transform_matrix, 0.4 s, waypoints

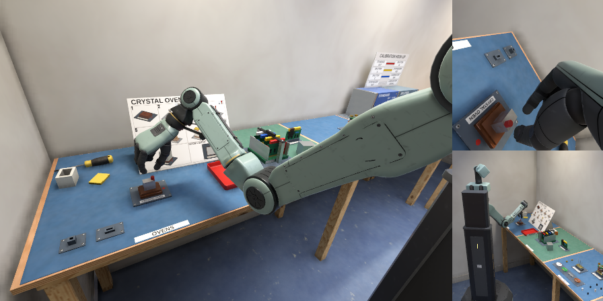R 624 -321 101, 28 -17 -95, 70 71 8, 12, tips 19 35 149, 21 78 151, 8 53 87, -13 48 79. Base. Camera 365 249 483, 2 -89 -46, -100 -6 6
matrix: -0.660 0.699 0.276 0.624 0.684 0.711 -0.165 -0.321 -0.311 0.079 -0.947 0.101; gripper: 0.012; thumb: 0.019 0.035 0.149; index: 0.021 0.078 0.151; middle: 0.008 0.053 0.087; ring: -0.013 0.048 0.079
base: 0.000 0.000 0.000

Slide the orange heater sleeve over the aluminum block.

matrix: -0.661 0.699 0.272 0.624 0.682 0.711 -0.169 -0.321 -0.312 0.074 -0.947 0.102; gripper: 0.051; thumb: 0.019 0.007 0.150; index: 0.023 0.107 0.152; middle: 0.006 0.072 0.128; ring: -0.013 0.049 0.079
